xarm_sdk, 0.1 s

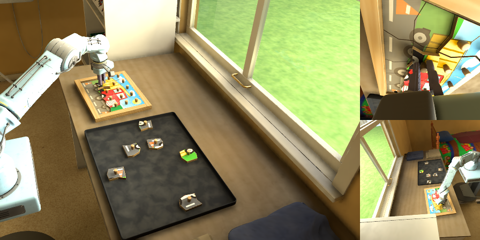R 540 501 815, 0 -1 -100, 83 56 -1, 13. Base. Camera 254 -912 1689, 37 70 -61, 91 -41 7
arm.set_servo_cartesian([539.5, 500.9, 815.1, -179.6, 0.4, 124.0])
arm.set_gripper_position(152)
base.move(0.0, 0.0, 0.0)

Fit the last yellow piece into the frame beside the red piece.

arm.set_servo_cartesian([537.6, 502.2, 811.0, -179.6, 0.3, 124.0])
arm.set_gripper_position(107)
base.move(-0.1, 0.0, 0.0)
